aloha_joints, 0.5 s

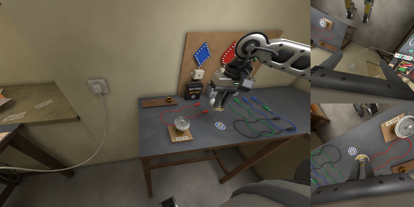R joints 121 87 -107 121 -82 101 -121, 326 -374 977, 0 -1 -100, 40 92 -1, 14. L joints 160 14 -132 66 154 -109 36, 382 131 1285, 0 0 -100, 0 100 0, 110. Torso joints 359. Base. Head -20 40. Camera 120 -29 1242, 72 -26 -64, -34 -94 0
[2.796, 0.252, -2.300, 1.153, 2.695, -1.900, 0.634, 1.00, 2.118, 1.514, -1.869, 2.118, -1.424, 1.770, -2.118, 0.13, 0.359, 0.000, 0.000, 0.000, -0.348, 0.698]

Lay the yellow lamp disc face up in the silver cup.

[2.797, 0.254, -2.300, 1.158, 2.695, -1.897, 0.635, 1.00, 2.127, 1.183, -1.917, 2.244, -1.299, 1.579, -1.863, 0.09, 0.360, 0.000, 0.000, 0.000, -0.347, 0.697]
